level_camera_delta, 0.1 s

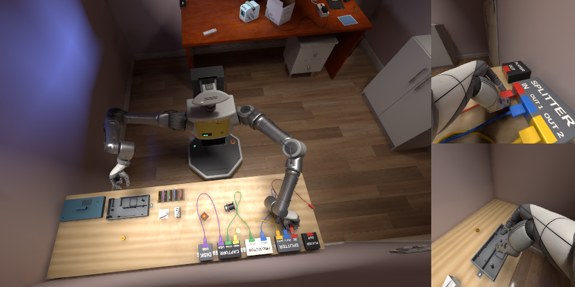R -556 1092 288, 20 82 -53, -93 0 -36, 12, tips 15 31 134, 16 71 136, 7 47 80, -11 44 71. L 415 1306 79, 12 82 -56, -99 8 -9, 7, tips 16 -35 134, 17 -67 135, 7 -49 67, -11 -47 60. Base. Camera 1335, -3 89 45, 100 3 0

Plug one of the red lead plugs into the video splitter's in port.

R500500499500500500499t500500500i500500500m500500500r500500499 L501500495500500500493t505480493i502517495r500500500 B500500500
